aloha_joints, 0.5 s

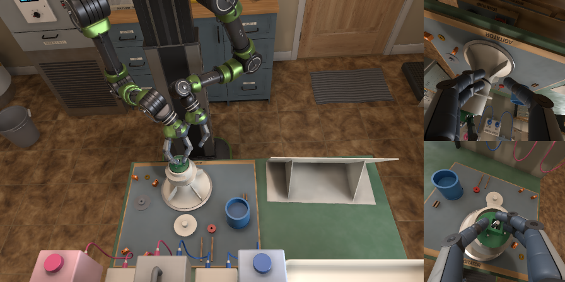R joints -38 -6 126 16 -79 93, 461 38 1027, 68 1 -73, 29 -92 25, 15, tips 0 -17 145, 12 10 144, -12 20 147. L joints -56 -27 130 -43 -110 -27, 329 85 946, 60 -15 -79, -4 97 -22, 32, tips 0 25 145, 12 -24 147, -12 -24 147. Torso joints 708. Base. Camera 1101 234 1983, -60 -6 -80, 2 100 -9
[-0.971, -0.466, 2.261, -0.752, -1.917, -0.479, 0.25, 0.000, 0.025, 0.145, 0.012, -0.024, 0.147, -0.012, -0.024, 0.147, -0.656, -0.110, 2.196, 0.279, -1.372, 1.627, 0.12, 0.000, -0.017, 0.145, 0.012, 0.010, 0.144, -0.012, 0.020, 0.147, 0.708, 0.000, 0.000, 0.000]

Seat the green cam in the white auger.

[-0.971, -0.465, 2.261, -0.752, -1.917, -0.479, 0.25, 0.000, 0.025, 0.145, 0.012, -0.024, 0.147, -0.012, -0.024, 0.147, -0.649, -0.113, 2.201, 0.291, -1.382, 1.614, 0.00, 0.000, -0.010, 0.143, 0.012, 0.010, 0.144, -0.012, 0.006, 0.142, 0.708, 0.000, 0.000, 0.000]
